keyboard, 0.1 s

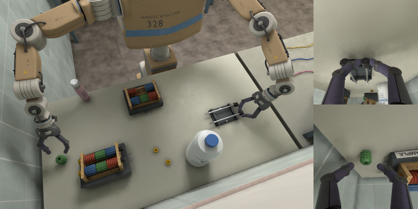R -446 807 170, 4 84 -54, 100 0 7, 56, tips 0 -37 146, 0 36 147. L 444 852 378, -40 91 -13, 31 0 -95, 15, tips 0 16 145, 0 -16 146. Base. Camera 882, 0 90 45, 100 0 0

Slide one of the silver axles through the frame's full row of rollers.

L> r4 x15
